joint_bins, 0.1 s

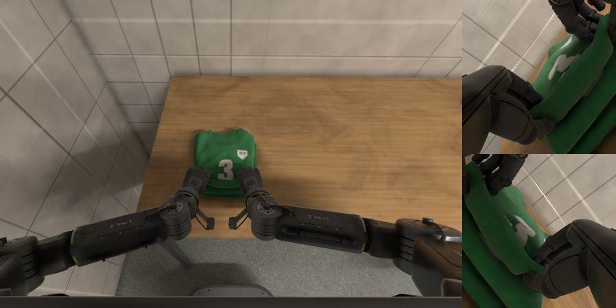R joints 31 33 -84 110 -29 -66 77, 449 -38 864, 45 -1 -89, 85 30 43, 7, tips 14 31 104, 18 51 106, 4 50 105, -10 48 102, -23 50 92. L joints 23 40 -74 114 -30 -58 74, 448 83 863, 45 0 -89, -85 31 -43, 7, tips 14 -31 104, 17 -51 105, 3 -51 105, -11 -48 102, -23 -51 92. Torso joints 816. Base. Head 0 55. Camera 125 0 1475, 57 0 -82, 0 -100 0

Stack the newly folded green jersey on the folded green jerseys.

128 128 128 128 128 128 128 63 128 126 128 128 129 128 128 128 128 128 129 128 128 129 128 128 128 128 128 128 128 128 63 128 130 128 128 126 128 128 127 128 128 128 128 128 126 128 128 128 128 128 128 128
